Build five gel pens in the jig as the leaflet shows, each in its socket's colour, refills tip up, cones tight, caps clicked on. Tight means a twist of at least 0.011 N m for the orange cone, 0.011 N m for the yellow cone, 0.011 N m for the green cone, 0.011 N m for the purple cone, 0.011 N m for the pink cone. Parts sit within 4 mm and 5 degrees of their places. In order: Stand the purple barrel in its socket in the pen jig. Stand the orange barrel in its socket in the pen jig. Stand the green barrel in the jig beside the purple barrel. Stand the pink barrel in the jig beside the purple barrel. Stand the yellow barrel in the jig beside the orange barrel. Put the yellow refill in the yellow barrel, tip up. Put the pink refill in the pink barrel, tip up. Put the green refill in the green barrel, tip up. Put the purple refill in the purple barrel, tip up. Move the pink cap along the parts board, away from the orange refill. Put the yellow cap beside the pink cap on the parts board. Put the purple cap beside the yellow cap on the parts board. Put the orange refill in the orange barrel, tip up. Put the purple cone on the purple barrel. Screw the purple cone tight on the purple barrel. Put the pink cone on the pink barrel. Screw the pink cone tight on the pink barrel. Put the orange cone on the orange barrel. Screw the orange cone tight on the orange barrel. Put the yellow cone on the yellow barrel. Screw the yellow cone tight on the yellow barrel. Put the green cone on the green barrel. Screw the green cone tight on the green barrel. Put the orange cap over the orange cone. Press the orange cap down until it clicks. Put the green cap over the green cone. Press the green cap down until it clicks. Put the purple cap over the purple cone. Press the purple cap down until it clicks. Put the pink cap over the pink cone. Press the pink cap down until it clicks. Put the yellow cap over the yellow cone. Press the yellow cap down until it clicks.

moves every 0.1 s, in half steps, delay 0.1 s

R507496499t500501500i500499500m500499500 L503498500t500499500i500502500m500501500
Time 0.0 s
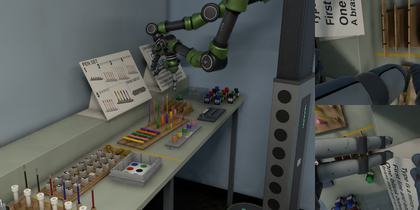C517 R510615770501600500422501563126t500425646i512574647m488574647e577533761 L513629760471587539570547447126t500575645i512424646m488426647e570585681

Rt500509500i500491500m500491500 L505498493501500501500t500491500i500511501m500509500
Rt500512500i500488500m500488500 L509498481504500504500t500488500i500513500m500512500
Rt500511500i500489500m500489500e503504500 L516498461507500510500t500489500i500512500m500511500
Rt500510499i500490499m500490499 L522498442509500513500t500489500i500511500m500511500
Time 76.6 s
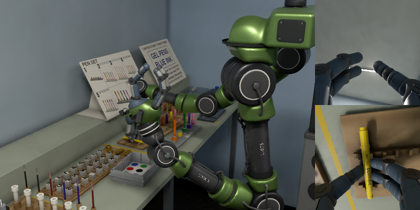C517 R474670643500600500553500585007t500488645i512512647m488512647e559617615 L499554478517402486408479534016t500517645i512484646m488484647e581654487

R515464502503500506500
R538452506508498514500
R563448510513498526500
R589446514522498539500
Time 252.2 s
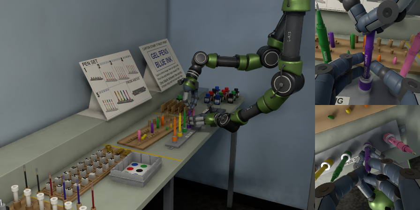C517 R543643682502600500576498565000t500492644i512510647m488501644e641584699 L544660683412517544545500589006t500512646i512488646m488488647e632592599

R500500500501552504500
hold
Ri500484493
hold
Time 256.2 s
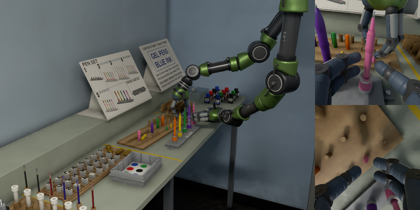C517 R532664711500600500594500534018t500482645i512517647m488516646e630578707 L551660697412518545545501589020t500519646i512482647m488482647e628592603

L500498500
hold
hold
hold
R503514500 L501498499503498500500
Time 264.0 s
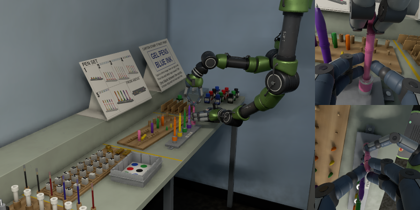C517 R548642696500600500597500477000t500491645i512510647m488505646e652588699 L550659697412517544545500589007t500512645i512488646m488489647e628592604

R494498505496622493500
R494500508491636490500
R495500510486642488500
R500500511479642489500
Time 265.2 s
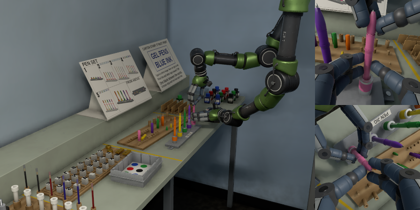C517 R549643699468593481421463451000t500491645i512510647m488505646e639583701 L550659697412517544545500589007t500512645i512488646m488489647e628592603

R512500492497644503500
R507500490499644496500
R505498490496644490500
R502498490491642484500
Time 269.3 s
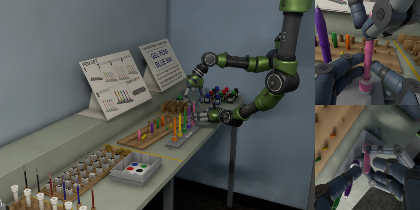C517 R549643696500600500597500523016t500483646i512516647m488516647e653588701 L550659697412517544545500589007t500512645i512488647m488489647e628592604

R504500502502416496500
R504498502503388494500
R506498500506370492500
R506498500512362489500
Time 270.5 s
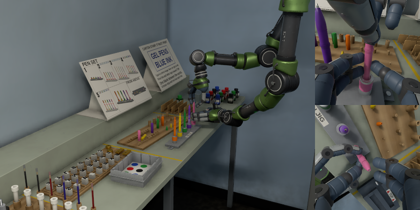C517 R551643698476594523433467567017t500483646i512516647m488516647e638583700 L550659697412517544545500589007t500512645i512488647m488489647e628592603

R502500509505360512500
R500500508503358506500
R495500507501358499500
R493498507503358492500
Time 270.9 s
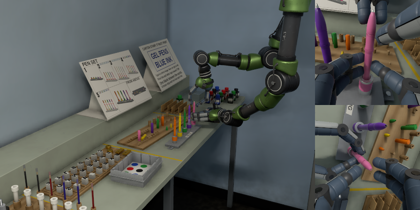C517 R550643699460592498408460497017t500483646i512516647m488516647e643585700 L550659697412517544545500589007t500512645i512488647m488489647e628592604

R491498502508358488500
R489496500513358485500
R492498497521360484500
R492496491526360484500
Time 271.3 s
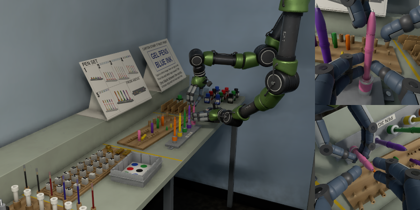C517 R548643699479595475439467428017t500483646i512516647m488516647e637582701 L550659697412517544545500589007t500512645i512488647m488489647e628592604

R495496488532360490500
R498496489533360497500
R500496489531362504500
R505496490527362508500
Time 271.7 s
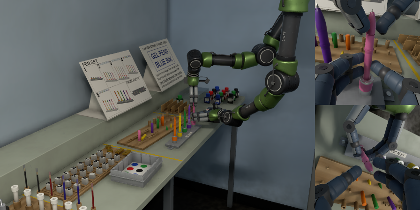C517 R547643698502599485512484402017t500483646i512516647m488516647e634581697 L550659697412517544545499589007t500512645i512488647m488489647e628592603

R507498490521360511500
R510498493514358512500
R509500495508368512500
R509500498502384509500
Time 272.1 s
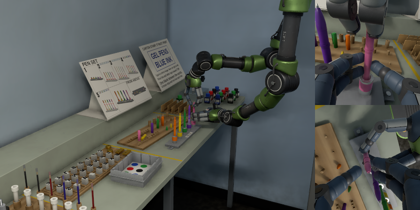C517 R548643696504600498574495433017t500483646i512516647m488516647e645586697 L550659697412517544545500589007t500512645i512488647m488489647e628592604

R507500499500414506500
R504498499498450504500
hold
R501498499499494501500
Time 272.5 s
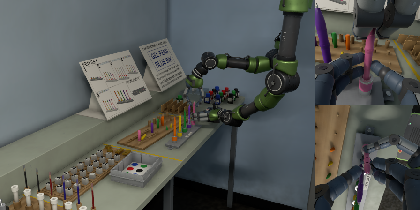C517 R549643696501600500599500484017t500483646i512516647m488516647e652588699 L550659697412517544545500589007t500512645i512488647m488489647e628592604

hold
hold
R503500500t500504500i500495500m500495500
Rt500505500
Rt500505500i500494500m500495500
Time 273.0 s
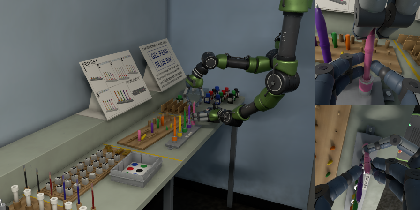C517 R549643696500600500599500485016t500483646i512516647m488516647e652588699 L550659697412517544545500589007t500512645i512488647m488489647e628592604

Rt500505500i500494500m500494500
Rt500505500i500494500m500494500
Rt500503500i500494500m500494500
Rt500502499i500498499m500499499
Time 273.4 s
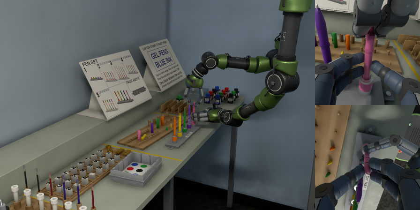C517 R549643696500600500599500485004t500489646i512510647m488509647e652588699 L550659697412517544545500589007t500512645i512488647m488489647e628592604

R501500499500504500500t500505497i500496497m500498498
R500500500500530500500
R497498500500562500500t500506498i500495498m500498499
R496496501499598496500t500505499
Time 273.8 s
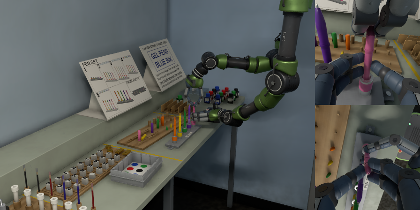C517 R549643696500600500598500481001t500490645i512509647m488506645e652588699 L550659697412517544545500589007t500512645i512488647m488489647e628592604

R496496504496622493500
R495498507491636490500i500494498
R497498508486642488500
R500498511479644489500
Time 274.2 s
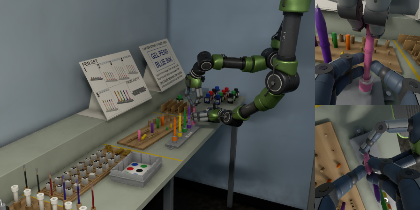C517 R548643696503600497575496434000t500490646i512509647m488505645e644585697 L550659697412517544545500590007t500512645i512488647m488489647e628592604

R502500511475642493500
R507500513470642497500
R511500512470640503500
R514500509470642509500
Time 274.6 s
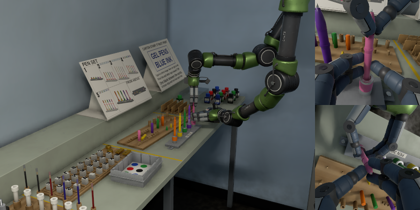C517 R548643698497598480493480402000t500491645i512510647m488505645e634581698 L550659697412517544545499589007t500512645i512488647m488489647e628592604

R517500506474642513500
R517500501481642515500
R517500498488642514500
R514500495494644508500
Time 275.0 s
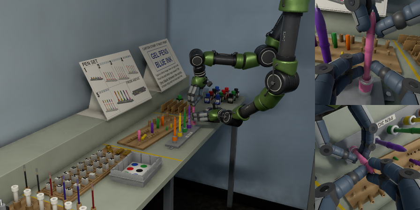C517 R549644699471593479427464442000t500491645i512510647m488505645e639583701 L550659697412517544545500589007t500512645i512488647m488489647e628592604

R512500492497644503500
R507498490497644497500
R506498489496644490500
R502498490491642484500
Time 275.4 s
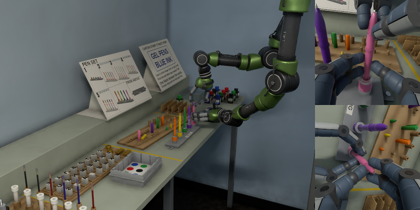C517 R550644698461592507409460515000t500492645i512510648m488505645e642585700 L550659697412517544545500589007t500513646i512488647m488489647e628592604

R500496492484642482500
R497496494477642483500
R499496496472642487500 Lt500495498i500501500m500505498
R499498499468640492500
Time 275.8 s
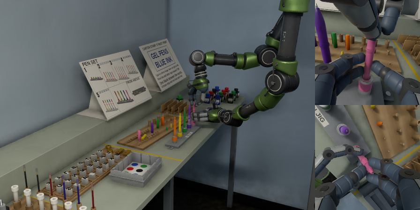C517 R550643697484596524448471580000t500491645i512510647m488505645e637582700 L550659697412517544545500589007t500513646i512489646m488489647e628592604

R499498499468640497500
R497498500469642504500
R499498499474642510500
R499498499481644512500
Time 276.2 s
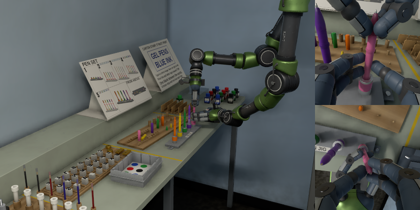C517 R550643697503599511524488596000t500491645i512509647m488505645e639583703 L550659697412517544545500589007t500513646i512489647m488489647e628592603

R500498497488640514500
R500500497494628511500
R500500497498606507500t500504498i500496499
R499500499500570506500
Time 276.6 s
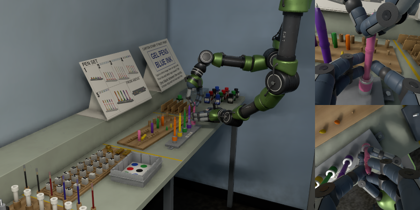C517 R550643696502600500587498549000t500490646i512509647m488505645e650588702 L550659697412517544545500589007t500513645i512489647m488489647e628592603

hold
hold
hold
hold
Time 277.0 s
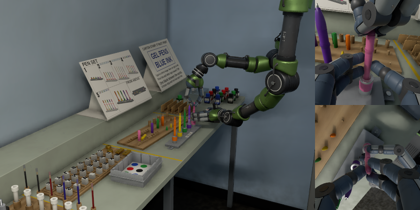C517 R549643696500600499598500520000t500490645i512509647m488505645e653588701 L550659697412517544545500590007t500513645i512489647m488489647e628592603

Ri500497499
R503500500501500499500t500501500i500499500
Rt500499500i500501500m500501500
Rt500498500i500502500m500503500
Rt500497500i500504500m500504500
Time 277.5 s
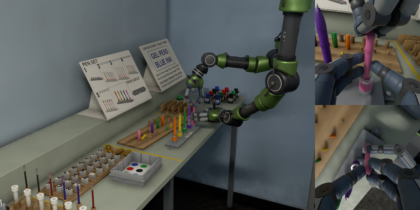C517 R549643696500600499598500520000t500490646i512509648m488505645e653588700 L550659697412517544545500590007t500512645i512488647m488489647e628592603

Rt500496500i500505500m500505500
R503498500t500493500i500508500m500508501
Rt500495499i500505499m500508501
Ri500503499
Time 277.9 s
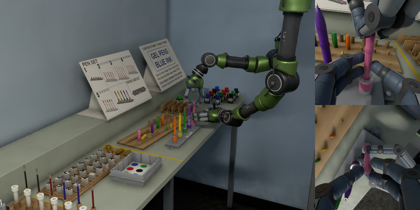C517 R549644696501600500598500520010t500485646i512514647m488510645e653588700 L550659697412517544545500589007t500512645i512488647m488489647e628592604

Rt500499500
Rm500502501
R503500500501494501500
R504500499501484501500
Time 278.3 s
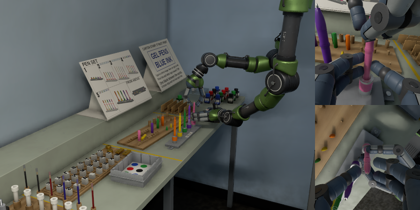C517 R549643696500600500598500520018t500482646i512517646m488516646e653588700 L550659697412517544545500589007t500512645i512488647m488489647e628592604

R504500499501460499500
R504498499500432497500
R504498502503400494500 Li500503499
R504496502505378493500i500499500
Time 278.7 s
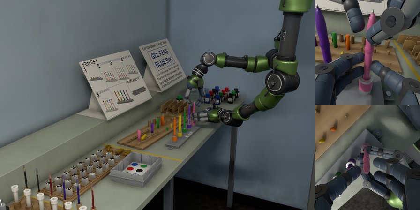C517 R550644696501600501589498545018t500482646i512517646m488517647e652588701 L550659697412517544545500589007t500512645i512488647m488489647e628592604

R504498502510364491500
R504496502516358488500
R506498500523356490500
R506498500527358494500
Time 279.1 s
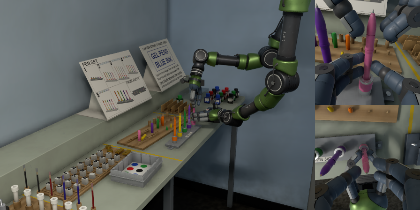C517 R550644697503599511532489594018t500482646i512516646m488517647e643585703 L550659697412517544545500589007t500512645i512488647m488489647e628592604

R507498502531358501500
R507498502531360507500
R508500503526360511500
R508500506521360514500
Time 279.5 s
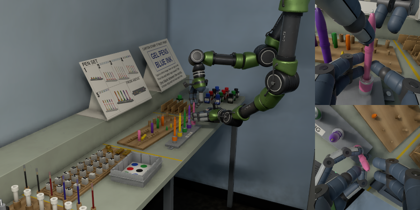C517 R551644697486596525454471584017t500482646i512516646m488517647e637582700 L550659697412517544545500589007t500512645i512488647m488489647e628592603

R505500509514358515500
R502500509509356513500
R500500508504356507500
R497498508501356501500
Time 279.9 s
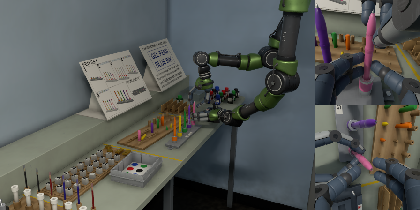C517 R551644699462592510411460522017t500482646i512516646m488517647e642585700 L550659697412517544545500589007t500512645i512488647m488489647e628592604

R493498507502356493500
R490498504505356487500
R489498500512356484500
R492498497519358482500
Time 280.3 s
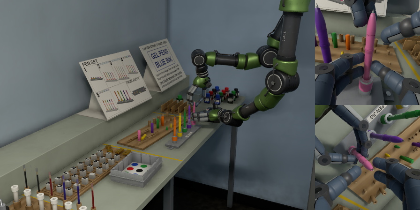C517 R549644699470593480423464447017t500482646i512516646m488517647e640584701 L550659697412517544545500589007t500512645i512488647m488489647e628592604

R493496493526358484500
R496496490530360489500
R498496489533360494500
R500498489533360500500
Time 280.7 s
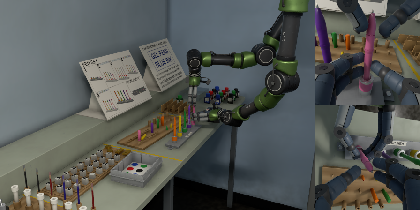C517 R548644698496598480486479403017t500482646i512516646m488517647e634581698 L550659697412517544545500589007t500512645i512488647m488489647e628592603

R503498489529358506500
R505498490524360511500
R507498493516374512500
R509500495509394510500
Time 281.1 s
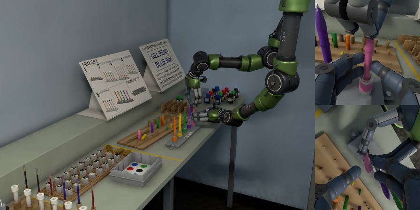C517 R548643697504600495555493417017t500482646i512516646m488517647e641584696 L550659697412517544545500589007t500512645i512488647m488489647e628592603

R506500497504432507500
R504500499501466504500
hold
hold
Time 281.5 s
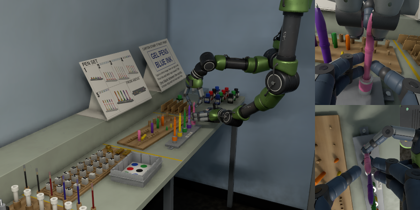C517 R548644696501600501588500452017t500482646i512516646m488517647e649587697 L550659697412517544545500589007t500512645i512488647m488489647e628592604

hold
R501496499499500501500t500505500i500496500m500495500
R501496499497500500500
Rt500505500i500495500m500494500
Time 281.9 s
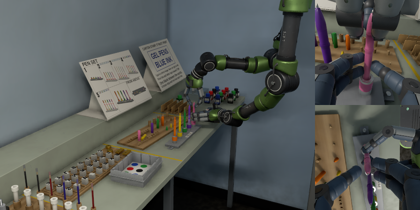C517 R548644696501600501588500452016t500483646i512516646m488516647e650587697 L550659697412517544545500589007t500512645i512488647m488489647e628592604

R503498500t500505500i500495500m500494500
Rt500505500i500495500m500494500
Rt500505500i500495500m500494500
Rt500502499i500499499m500499499
